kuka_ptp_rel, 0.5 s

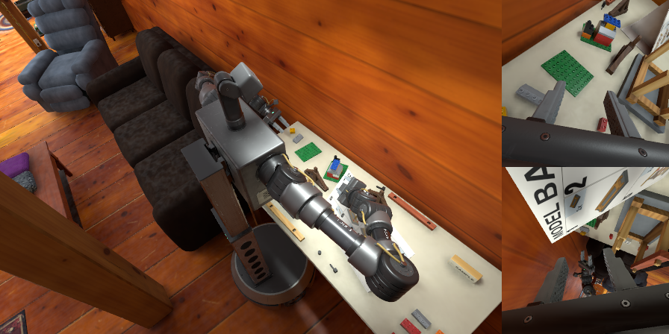R joints 48 82 -79 140 -21 -3 14, 345 -229 1040, 28 77 -57, -81 -13 -58, 49. L joints 26 74 -62 109 -24 17 -125, 406 313 920, 28 -77 -58, -87 -46 19, 54. Torso joints 842. Base. Camera -173 -739 2105, 19 61 -77, 85 -50 -19

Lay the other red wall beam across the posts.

R: PTP_REL {A1 9.14, A2 -3.12, A3 6.69, A4 -10.44, A5 -11.50, A6 14.07, A7 -8.18}
R: GRIP(55.3)
L: PTP_REL {A1 0.06, A2 -0.04, A3 0.01, A4 -0.02, A5 -0.07, A6 -0.03, A7 0.03}
